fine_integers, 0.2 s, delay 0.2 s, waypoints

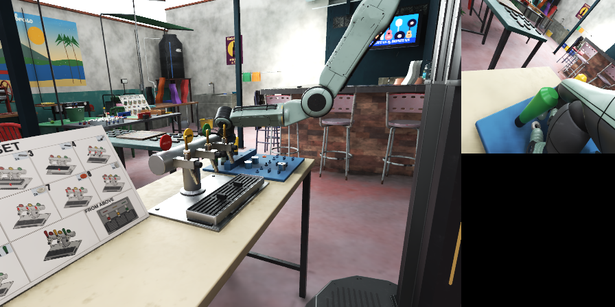R 665 -148 798, 1 -5 -100, 30 -95 5, 8, tips 22 37 128, 24 76 131, 8 52 90, -13 48 80. Base. Camera 261 948 1149, 31 -92 -25, -95 -31 -4
66531,-14780,79759,30578,4743,36,838,2225,3662,12843,2368,7616,13077,792,5205,8967,-1346,4848,7968,0,0,0

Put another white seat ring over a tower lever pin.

66534,-14782,79301,30573,4746,40,770,2216,3639,12794,2367,7630,13095,720,5218,8912,-1346,4846,7958,0,1,1
